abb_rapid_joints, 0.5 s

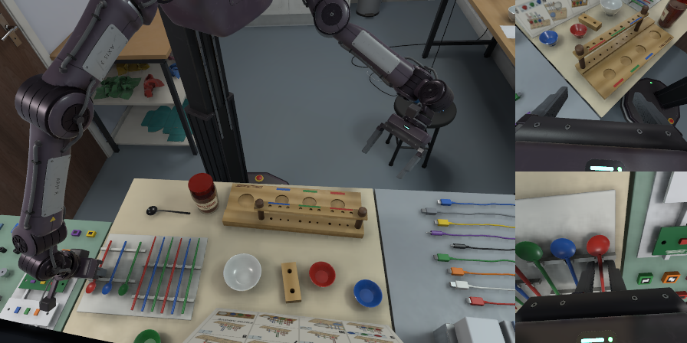R joints -1 69 -102 37 7 45 158, 6 -661 23, -13 23 -97, -87 -50 0, 22. L joints 41 -15 38 31 -47 -88 -78, 541 -8 158, -24 -66 -71, -94 34 0, 110. Torso joints 945. Base. Camera 623 -640 831, -41 49 -77, 82 57 -9
T_ROB_R: MoveAbsJ [-0.6,68.7,-101.7,36.8,6.9,44.8,157.6], vmax, fine, tool0;
T_ROB_R: g_MoveTo 22.0;
T_ROB_L: MoveAbsJ [40.7,-15.1,38.1,31.1,-46.7,-87.6,-78.3], vmax, fine, tool0;
T_ROB_L: g_MoveTo 110.0;
Set_torso [944.7];
Set_base [0.0,0.0,0.0];

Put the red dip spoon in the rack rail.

T_ROB_R: MoveAbsJ [-0.3,68.8,-101.9,37.0,6.7,44.8,157.5], vmax, fine, tool0;
T_ROB_R: g_MoveTo 0.0;
